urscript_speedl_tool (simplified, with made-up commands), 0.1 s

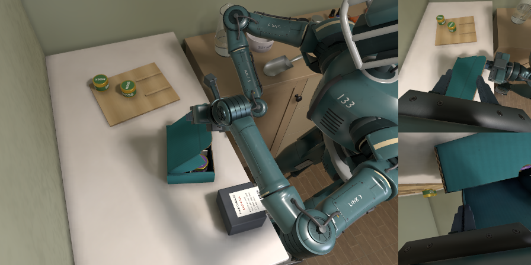R 21 859 691, -97 22 -6, 7 1 -100, 2. L 30 724 592, -34 78 53, 94 22 27, 56. Base. Camera 961, 3 80 59, 100 -4 0

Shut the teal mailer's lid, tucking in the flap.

right: speedl(in_tool([0.000, 0.000, 0.000, 0.00, 0.00, 0.00]), a=5)
right: rq_move(255)
left: speedl(in_tool([0.010, -0.018, 0.059, -0.34, 0.03, 0.47]), a=5)
left: rq_move(126)
set_base([0.000, 0.000, 0.00])
